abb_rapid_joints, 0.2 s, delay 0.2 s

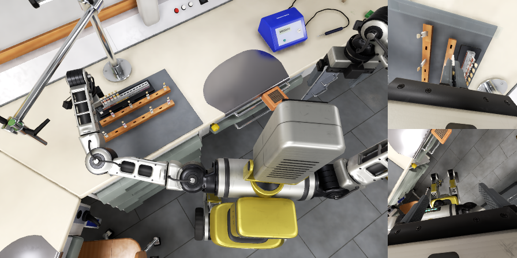R joints 169 28 -124 80 -27 115 -134, 295 -172 427, 0 0 -100, 0 -100 0, 110. L joints 114 86 -96 70 -95 107 -73, 346 618 125, 0 0 -100, 83 56 0, 4. Torso joints 354. Base. Camera -135 212 1033, 40 1 -92, 3 -100 0
T_ROB_R: MoveAbsJ [169.3,27.8,-123.5,80.2,-26.8,115.0,-134.4], vmax, fine, tool0;
T_ROB_R: g_MoveTo 110.0;
T_ROB_L: MoveAbsJ [114.1,85.9,-95.8,69.5,-94.9,107.3,-73.2], vmax, fine, tool0;
T_ROB_L: g_MoveTo 3.8;
Set_torso [354.5];
Set_base [0.0,0.0,0.0];

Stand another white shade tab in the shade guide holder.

T_ROB_L: MoveAbsJ [116.2,72.4,-103.9,64.3,-88.1,103.5,-65.0], vmax, fine, tool0;
T_ROB_L: g_MoveTo 0.0;
Set_base [0.0,-0.1,0.0];
